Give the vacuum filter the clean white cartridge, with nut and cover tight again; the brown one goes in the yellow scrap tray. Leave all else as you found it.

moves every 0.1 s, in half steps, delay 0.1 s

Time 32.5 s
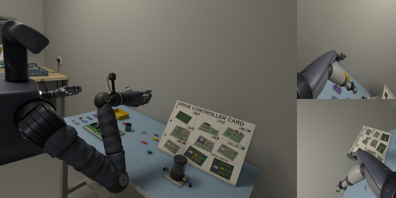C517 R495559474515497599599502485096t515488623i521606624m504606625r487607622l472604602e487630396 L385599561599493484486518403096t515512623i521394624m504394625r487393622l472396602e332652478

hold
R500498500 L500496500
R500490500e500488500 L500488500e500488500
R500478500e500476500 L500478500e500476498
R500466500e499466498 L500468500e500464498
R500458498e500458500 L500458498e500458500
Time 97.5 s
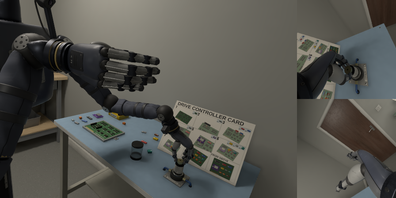C517 R496510346591497542542502409096t515488623i521606624m504606625r487607622l472604602e427580310 L552619426501600501402501522021t515473624i521436625m504437625r487442621l473440609e462582475

L500502500
hold
Lt500491498i500506498m500502499
Lt500498500i500502500m500501500
L500500500t500501500i500499500m500499500r500499500l500499500
Lt500502500i500498500m500498500r500497500l500497500
L500500500500490502500t500503500i500497500m500496500r500496500l500496500
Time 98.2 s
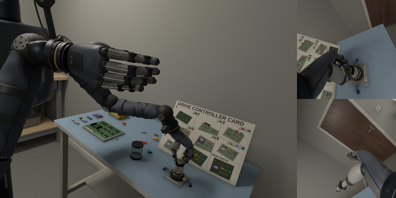C517 R496510345591497542542502409096t515488623i521606624m504606625r487607622l472604602e427580310 L552619426501600500402501522024t514474624i521435626m504436625r487442621l473440609e461582475

L500500500500450502500t500504500i500495500m500494500r500494500l500494500
L500500498500410500500t500512500i500487500m500486500r500483500l500484500
L501500496500392498500t501510500r500485500l501486500
L504498499502398499500r500487500l500486500e521484412
L514498510502436500500r500493500
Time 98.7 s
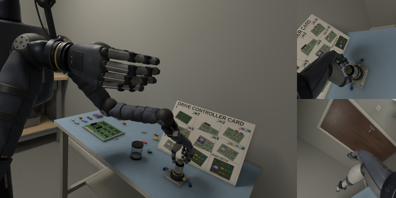C517 R496510345591497542542502409096t515488623i521606624m504606625r487607622l472604602e427580310 L552619426500600499408500460048t515485624i521422626m504422625r487425621l473424610e463583459

L521498522
L513500536
L506500541
L515500537t499496500
L531500524t499493500
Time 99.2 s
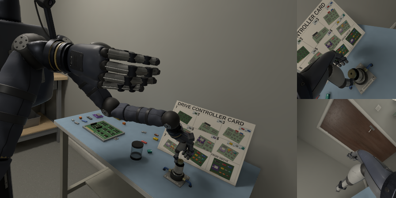C517 R496509346591497542542502409096t515488623i521606624m504606625r487607622l472604602e427580310 L555620432500600500417499444055t515491624i521421626m504421625r487420621l472418610e465580459

L540500506t501492501
L539498485t504492501
L525498467
L508500454t506498500
L486500457t506502500
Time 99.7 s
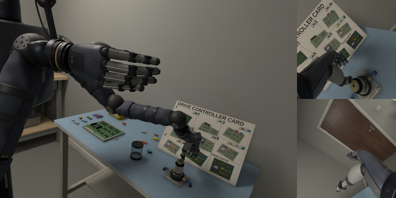C517 R497510346591497542542502409096t515488623i521606624m504606625r487607622l472604602e427580310 L563619432499600500417499444043t513479624i521421626m504421625r487420621l472418610e470574454

L469500469t504506500
R498498500 L459502491t502509501
R498498501 L462502513t498510501
L477500533t496508500
L493500542t494503500
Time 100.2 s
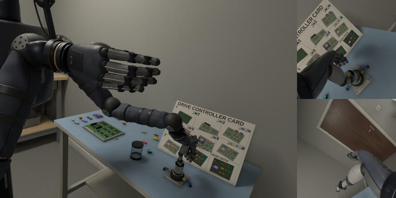C517 R496510345591497542542503409096t515488623i521606624m504606625r487607622l472604602e427580310 L555619428500600500417500444052t521487625i521421626m504421625r487420621l472418610e465581457

L514502541t494500499
L530500528t494495499
L539498508t497492500
L540498488t501490500
L529498468t505491500
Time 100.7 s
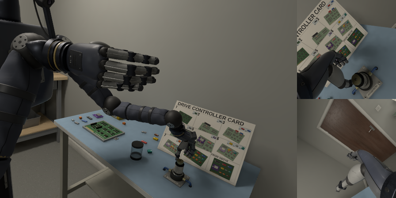C517 R496509346591497542542502409096t515488623i521606624m504606625r487607622l472604602e427580310 L560620435499600500417499444054t508490624i521421626m504421625r487420621l472418610e468577457

L510498453t508494500
L487500453t508500501
L470502465t507506502
L459502490t504510502
L462502513t499511501e477528531
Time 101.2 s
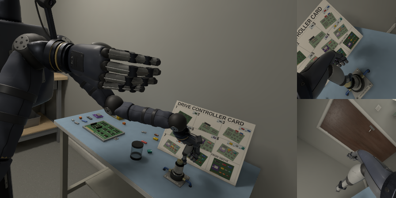C517 R497510345591497542542503409096t515488623i521606624m504606625r487607622l472604602e427580310 L559620426500600500417500444043t519478624i521421626m504421625r487420621l472418610e467578453

L475500535t497508500
L493500544t495504500
R501500502 L515502539500500500500t494500500
L532500527t495496500
L541498509t497492500
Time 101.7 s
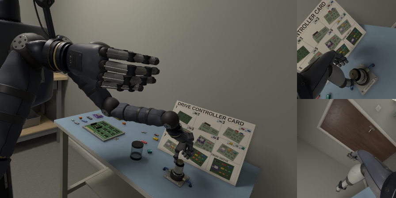C517 R496509345591497542542502409096t515488623i521606624m504606625r487607622l472604602e427580310 L556620434500600500417500444059t514494624i521421626m504421625r487420621l472418610e466580459

L540498488t501491500
L527498466t505491500
L510498453t509494500
L489500454t510500500
R497500495 L470502463t508506501
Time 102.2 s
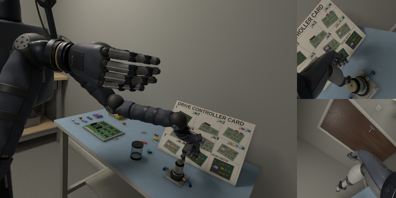C517 R497510346591497542542502409096t515488623i521606624m504606625r487607622l472604602e427580310 L563620430500600500417500444040t512476623i521421626m504421625r487420621l472418610e470575453

L460502488t504510501
L460502512t500511501
R499498506 L476500535t498508501
L493500542t495505501
L517498539t494500500
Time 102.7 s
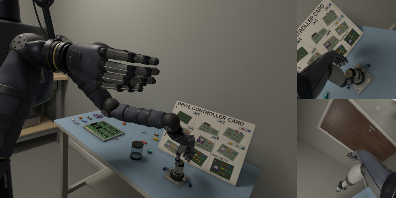C517 R496509345591497542542502409096t515488623i521606624m504606625r487607622l472604602e427580310 L555620430500600500417500444055t520491625i521421626m504421625r487420621l472418610e464581458

L532500527t495495500
L541498509t497492500
L541496486t501490500
L531496467t506487500
R503502497 L516496453t512487501
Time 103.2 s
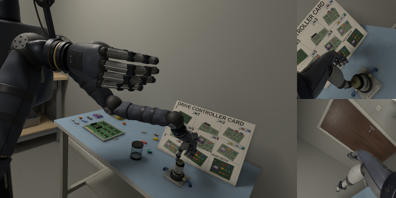C517 R496509346591497542542502409096t515488623i521606624m504606625r487607622l472604602e428580310 L561621434499600501417499444058t502494623i521421626m504421625r487420621l472418610e469576455

L498496450t519486501
L481494454t523487502
R502502490 L467498469t523499502
L458502485t520513503
L455504490t512521504e477526517
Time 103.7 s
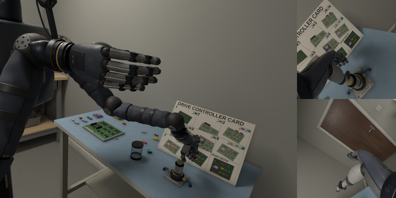C517 R497510345591498542542503409096t515488623i521606624m504606625r487607622l472604602e427580310 L558620428501600500417501444026t520462619i521421626m504421625r487420621l472418610e466580455

R493498502 L457502489t503526505e482518512
R498498508 L478500498t498521502
L495500503t490507501
Lt488499500
hold
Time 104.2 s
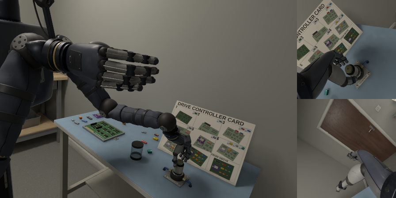C517 R496510346591497542542502409096t515488623i521606624m504606625r487607622l472604602e427580310 L551620426500600500417500444054t522490625i521421626m504421625r487420621l472418610e463582457

Lt495497500
R496498501
L498496500
hold
hold
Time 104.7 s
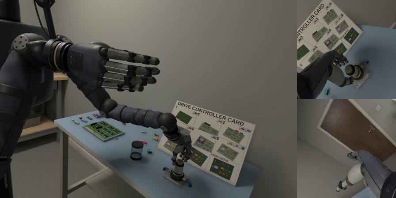C517 R496509346591497542542502409096t515488623i521606624m504606625r487607622l472604602e427580310 L551620426500600500417500444051t515486625i521421626m504421625r487420621l472418610e463582457

hold
hold
hold
L513500507
L525500517
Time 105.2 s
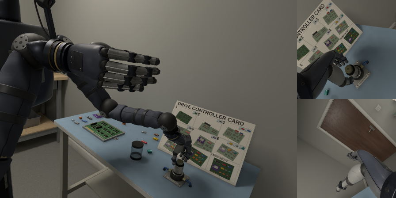C517 R496510345591497542542502409096t515488623i521606624m504606625r487607622l472604602e427580310 L552620427500600500417500444050t515486625i521421626m504421625r487420621l472418610e464582457

L520500528
L507500537
L511500538t500497500
L526500529t500494500
L539500510t501492499
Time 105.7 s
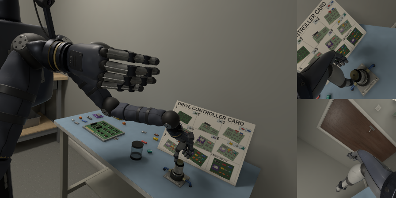C517 R496509346591497542542502409096t515488623i521606624m504606625r487607622l472604602e427580310 L557620434500600500417500444055t513491625i521421626m504421625r487420621l472418610e466580460

L542498488t503492499
L529498466t505493500
L510500453t506498500
R497500495 L487500455t504501501
L469500467t503505501
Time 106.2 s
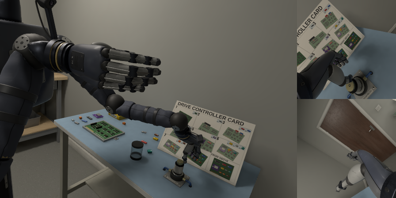C517 R497510345591497542542503409096t515488623i521606624m504606625r487607622l472604602e427580310 L562620428500600500417500444044t517480624i521421626m504421625r487420621l472418610e470575452

L459500491t501505501
R499498504 L458502512t499505500
L463500509t498503500
L468500496t496502500
L482500491t497501500
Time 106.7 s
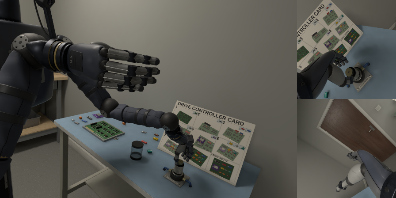C517 R496509346591497542542502409096t515488623i521606624m504606625r487607622l472604602e427580310 L552620427500600500417500444050t517486624i521421626m504421625r487420621l472418610e463582456

Lt498500500
hold
L500500500
Lt500496500i500504500m500504500r500504500l500502500
Lt500488500i500512500m500512500r500512500l500510500
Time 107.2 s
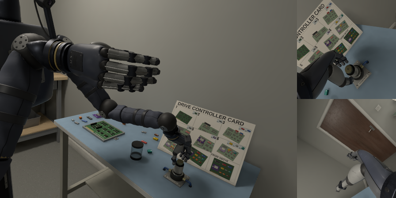C517 R497510345591497542542502409096t515488623i521606624m504606625r487607622l472604602e427580310 L551620426500600500417500444049t515485624i521421626m504422625r487421621l472419610e463583456

Lt500488500i500512500r500512500
Lt500489500i500513500m500512500r500512500l500510499
Lt500490500i500506500m500505500r500505500l500510499
Lt500496500i500501499m500505500r500505500l500505500
Lt501493498i500508498m500502499r500506500l500508500
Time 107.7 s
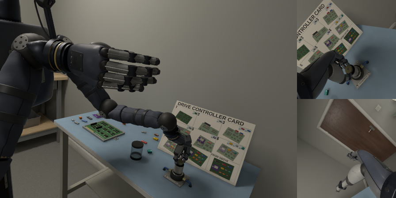C517 R496510345591497542542502409096t515488623i521606624m504606625r487607622l472604602e427580310 L551620426500600500417500444024t515473625i521433626m504436625r487435622l472434609e463582456

Lt503476491i499517495m501506498l500505500
L500500500500506500500t504468486i499522493m501508496
L500500500500540500500
L502500500500576500500t504468486i499523492m500509496r500502500l500502500e489510574
L504500501500596500500t505465484i498525491m501510496
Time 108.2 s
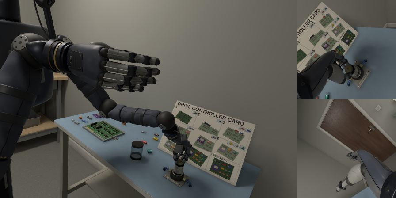C517 R496510345591497542542502409096t515488623i521606624m504606625r487607622l472604602e427580310 L551620426500600501405500469018t514469623i522434626m504438624r487441622l472439609e461584464

L505500497498600500500t506464482i498528489m501510496
L503500495498600500500t507462481i498529489
L501500494498600501500t507465483i501527489m501507497
L501500494498598501500t505467485i501526491
L500500492498596500500t508473488i496521492m500505498
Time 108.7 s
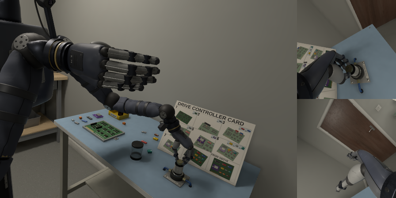C517 R496509346591497542542502409096t515488623i521606624m504606625r487607622l472604602e428580310 L552620427500600500417500555017t512468623i520434626m504440624r487442622l472441609e464578480

L500500494500594500500t508476491i500519494m500504499
L500500492500594502500t505479493i501517495m500502500
L498500491500584502500t505481494
L496500493500570500500t503482494i499515495m501500500
L495500495500560500500t502483494i498516495m501499500
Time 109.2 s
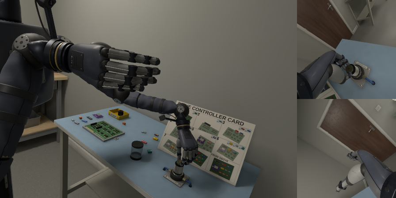C517 R497510346591497542542502409096t515488623i521606624m504606625r487607622l472604602e428580310 L553620426501600500479500598018t517470624i522434626m504440624r487442622l472441609e475566472

L493500494500548502500t501482494
L493500494500526502500t501478492i499518494m500502499
L495498497t502472489i500521493m500504498
Lt502469487m500505498
Lt502468487i500523492m500506498r500501500l500501500
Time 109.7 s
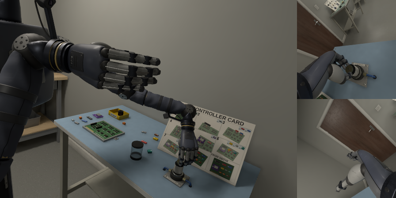C517 R497510346591497542542502409096t515488623i521606624m504606625r487607622l472604602e428580310 L553620426501600499500501600018t516470624i521435626m504440624r487442622l472441609e480558464

Lt501482494i499513496m500503499
Lt501499500i499501500m500501500r500499500l500499500
L495496497t501502500i499499500m500498500r500498500l500498500
Lt501503500i499497500m500497500r500496500l500496500
L496484499t501502500i499496500m500496500r500495500l500495500
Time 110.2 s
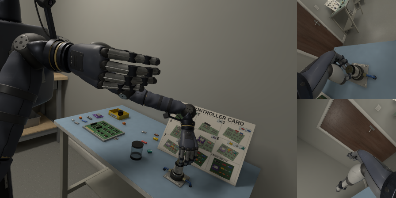C517 R497510345591497542542502409096t515488623i521606624m504606625r487607622l472604602e428580310 L552619426500600499500501600023t515474624i521434626m504438624r487441622l472439609e480558465

L498458500t501505499i499493499m500492500r500489500l500491500
L492448506502496500500t500514500i500487499m500484501r500480500l500484501
L475462516502484500500t499521500i501481499m500481501r500475500l499475500
L458482526500474500500t499525501i501476500m500478502r500472500l497472497
L451488529498470500500t499520500i500481500m500478500r500479500l500479495
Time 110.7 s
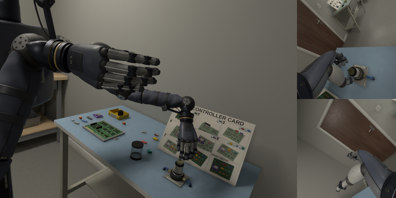C517 R497510345591497542542503409096t515488623i521606624m504606625r487607622l472604602e427580310 L548610428501600501490499600065t515494625i521412626m504417626r487413622l471412609e474565477

L447488530500466502500i500488500r500487500l501489495
L435492537500456502500m500491499
L418498547500446502500
L401500555500436500500
L391498561500430500500
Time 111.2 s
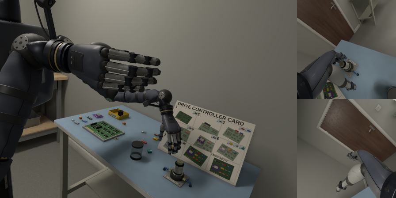C517 R497510345591497542542503409096t515488623i521606624m504606625r487607622l472604602e428580310 L529609440500600501448499586091t515506624i521400626m504401625r487400622l472404606e453576502

L387500562498428500500
L389502560498428501500
L409510547500442502500
L443522531500462502500
L471522515500480502500
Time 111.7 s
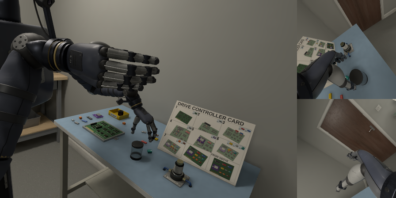C517 R496509345591497542542502409096t515488623i521606624m504606625r487607622l472604602e428580310 L504611454501600500411501546091t515506624i521400626m504401625r487400622l472404606e425576520

L490514506501492502500
L500504502502498500500
hold
hold
hold
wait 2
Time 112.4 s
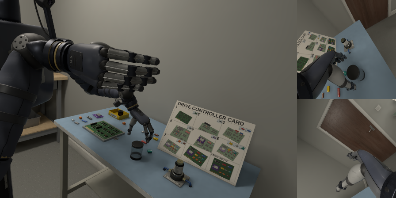C517 R496510345591497542542502409096t515488623i521606624m504606625r487607622l472604602e428580310 L503612454500600500410500543091t515506624i521400626m504401625r487400622l472404606e423576520

L502502499
R500500500
L500502500
hold
hold
L500518500t500494500i500504500m500505500r500504500l500505502
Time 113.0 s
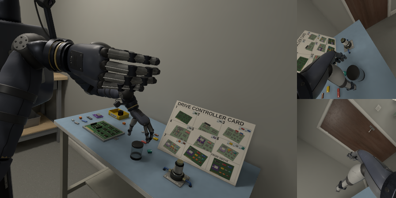C517 R496510345591497542542502409096t515488623i521606624m504606625r487607622l472604602e428580310 L503613454500600500410500543091t515506624i521400626m504401625r487400622l472404606e423577520

L498538500t500487500i500511500m500512500r500511500l500512503
L496548499i500511500l500513502
L498546500t500488500i500510500m500512500r500511500l500511500
L498540501t500488500i500510500m500512500r500511500
L498530500t500488500i500510500m500512500r500511500
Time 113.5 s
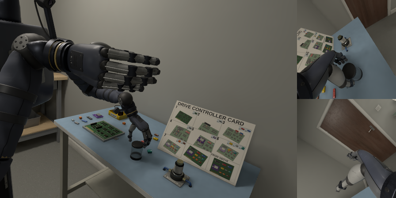C517 R496510345591497542542502409096t515488623i521606624m504606625r487607622l472604602e428580310 L503623454500600500410500543063t515491624i521413626m504415626r487413622l473420610e420580518

L498516500t500490500i500510500m500511500r500512500l500504500
Lt500494499i500502499m501502499r500505500l499500500
Lt502474495i500510498m501507498l500499500
Lt504457487i499520496m501512496
Lt505453483i499524495m500515496
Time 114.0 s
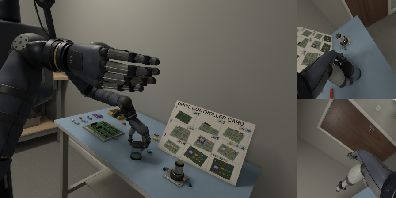C517 R496510345591497542542502409096t515488623i521606624m504606625r487607622l472604602e428580310 L502625454501600500410500543052t515486624i521420625m504419625r487424622l472422609e420580518

Lt504452482i499527494m501519496r500501499l500502500
L502498500i499528494r500503499l500504500
L502478500m501520495
L502450500r501507499
L502416499500498500500
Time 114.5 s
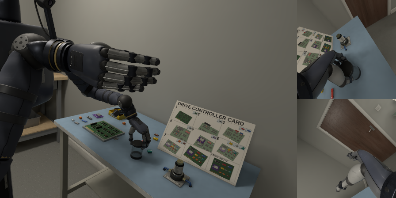C517 R497510345591497542542502409096t515488623i521606624m504606625r487607622l472604602e428580310 L502621454500600500410500543050t516484624i521419625m503418626r487425622l473425609e421579519

L510398494500492500500
L534404480500476500500
L563424465500458502500
L585456450500442502500
L600482441500434500500
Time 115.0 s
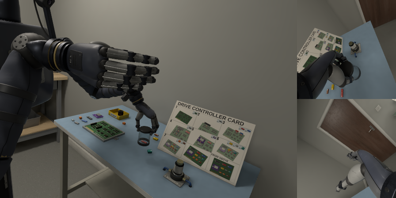C517 R496509346591497542542502409096t515488623i521606624m504606625r487607622l472604602e428580310 L514600448500600500401500515050t516484624i521420625m503419625r487426622l473425609e439582507

L603496438500430500500
L600498439502430500500
L600498439502430499500
L600500441502430499500
L590502447500438498500
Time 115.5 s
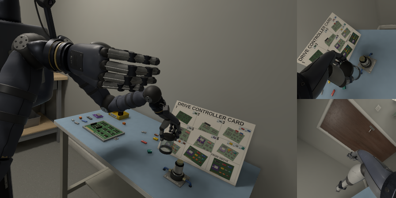C517 R496509345591497542542502409096t515488623i521606624m504606625r487607622l472604602e428580310 L541599432499600500412499453050t516484624i521420625m503419625r487426622l473425609e463582470

L574502455500448498500
L547502471502466499500
L524502486502482499500
L509502498500492498500
Lt502453482
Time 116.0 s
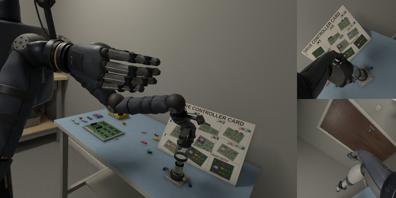C517 R497510345591497542542503409096t515488623i521606624m504606625r487607622l472604602e428580310 L552599425500600500428500430050t516484624i521420625m503419625r487426622l473425609e471573453

L500500500
hold
hold
hold
L500522500
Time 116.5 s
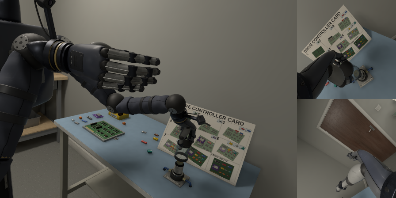C517 R497510345591497542542503409096t515488623i521606624m504606625r487607622l472604602e428580310 L553599425500600500428500430050t515484624i521420625m503419625r487426622l473425609e471573453

L500546500
L498564500
L498568500
L500558500
L500542502
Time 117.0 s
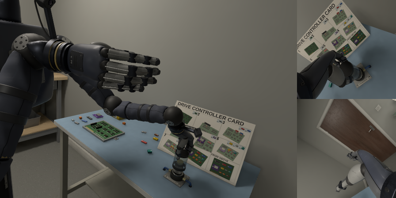C517 R497510345591497542542503409096t515488623i521606624m504606625r487607622l472604602e428580310 L553614425500600500428500430050t515484624i521420625m503419625r487426622l473425609e468577453

L500528502
L498522500500508500500
L498510500500546500500e486516546
L498506501500586500500e478524587
L496506501500608500500
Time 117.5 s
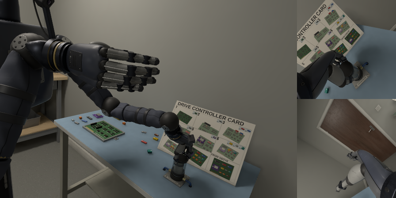C517 R496509345591497542542503409096t515488623i521606624m504606625r487607622l472604602e427580310 L552618425500600500410500456050t515484624i521420625m503419625r487426622l473425609e465581461

L495506503500612500500
L497506503500612502500
L497506503500612502500
L497506503500608500500
L499506504498602500500e525458531
